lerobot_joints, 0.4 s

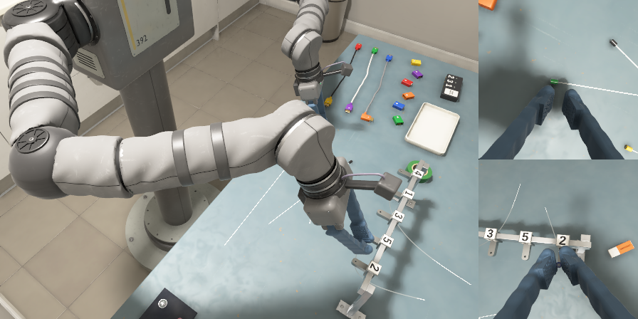R joints 92 39 -85 80 96 -78 -127, 749 -224 208, 55 13 -83, 23 -97 0, 5. L joints 66 41 -77 117 86 -110 -56, 533 161 43, 38 4 -92, 27 -96 7, 12. Camera 718 -556 750, -34 53 -78, 84 55 0
{"right_j1.pos": 91.9, "right_j2.pos": 39.3, "right_j3.pos": -85.3, "right_j4.pos": 80.2, "right_j5.pos": 95.7, "right_j6.pos": -77.9, "right_j7.pos": -127.4, "right_grip.pos": 4, "left_j1.pos": 66.4, "left_j2.pos": 41.2, "left_j3.pos": -77.4, "left_j4.pos": 117.1, "left_j5.pos": 86.3, "left_j6.pos": -110.3, "left_j7.pos": -55.7, "left_grip.pos": 10}

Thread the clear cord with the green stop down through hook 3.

{"right_j1.pos": 88.2, "right_j2.pos": 38.5, "right_j3.pos": -85.6, "right_j4.pos": 79.0, "right_j5.pos": 91.7, "right_j6.pos": -73.9, "right_j7.pos": -128.4, "right_grip.pos": 0, "left_j1.pos": 65.2, "left_j2.pos": 40.7, "left_j3.pos": -75.2, "left_j4.pos": 108.4, "left_j5.pos": 88.5, "left_j6.pos": -105.2, "left_j7.pos": -66.2, "left_grip.pos": 10}
